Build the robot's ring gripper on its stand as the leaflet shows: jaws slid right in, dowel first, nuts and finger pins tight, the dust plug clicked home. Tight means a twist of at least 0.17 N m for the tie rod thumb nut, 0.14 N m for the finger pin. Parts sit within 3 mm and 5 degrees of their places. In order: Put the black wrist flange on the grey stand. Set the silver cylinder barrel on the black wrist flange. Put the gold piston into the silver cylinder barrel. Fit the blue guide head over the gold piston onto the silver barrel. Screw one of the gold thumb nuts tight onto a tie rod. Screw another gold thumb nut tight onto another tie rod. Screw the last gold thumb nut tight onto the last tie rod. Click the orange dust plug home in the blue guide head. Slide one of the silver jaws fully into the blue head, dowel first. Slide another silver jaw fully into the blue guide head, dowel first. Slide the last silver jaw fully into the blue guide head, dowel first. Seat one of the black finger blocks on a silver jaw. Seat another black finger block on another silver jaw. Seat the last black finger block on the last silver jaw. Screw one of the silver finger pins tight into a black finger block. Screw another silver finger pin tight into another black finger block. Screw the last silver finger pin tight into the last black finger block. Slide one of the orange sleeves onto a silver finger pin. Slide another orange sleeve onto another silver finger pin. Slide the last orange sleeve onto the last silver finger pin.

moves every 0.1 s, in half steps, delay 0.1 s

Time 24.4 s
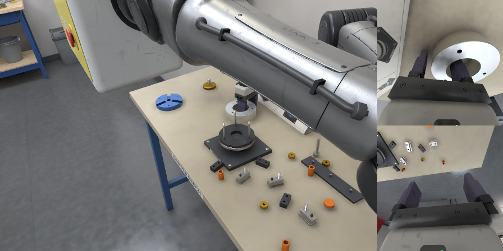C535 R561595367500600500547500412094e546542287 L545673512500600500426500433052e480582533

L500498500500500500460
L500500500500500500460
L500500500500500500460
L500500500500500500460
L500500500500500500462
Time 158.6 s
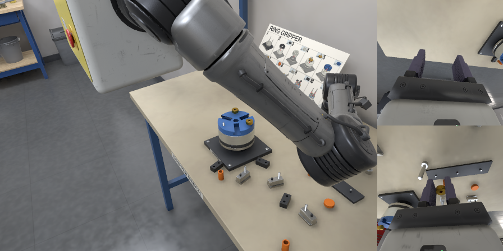C535 R590652425500600500550500414022e559595350 L494622531500600500541500409060e422548557

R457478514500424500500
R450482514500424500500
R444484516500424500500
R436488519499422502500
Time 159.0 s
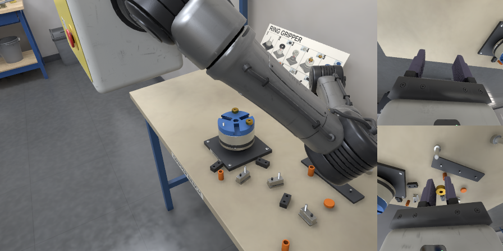C535 R581647428501600500587499450022e561592349 L494622531500600500541500409060e422548557

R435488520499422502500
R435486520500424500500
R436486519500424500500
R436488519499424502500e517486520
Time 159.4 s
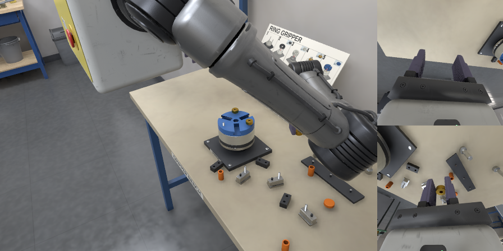C535 R568644432501600500600499504022e563590350 L494622531500600500541500409060e422548557

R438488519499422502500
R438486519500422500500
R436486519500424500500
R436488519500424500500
